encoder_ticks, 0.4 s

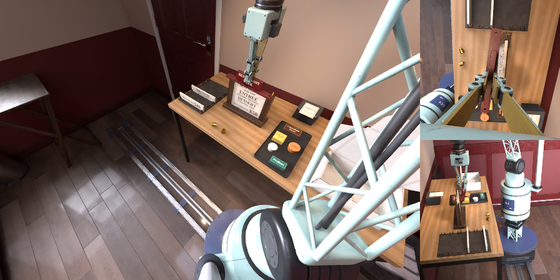R joints 6 16 109 1 55 -43, 659 -62 1121, 0 1 -100, 60 -80 -1, 13. Torso joints 55. Base. Camera 53 201 1475, 59 -7 -81, -12 -99 0
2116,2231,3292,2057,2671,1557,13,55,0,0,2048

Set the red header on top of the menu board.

2141,2255,3226,2049,2712,1485,1,55,0,0,2048
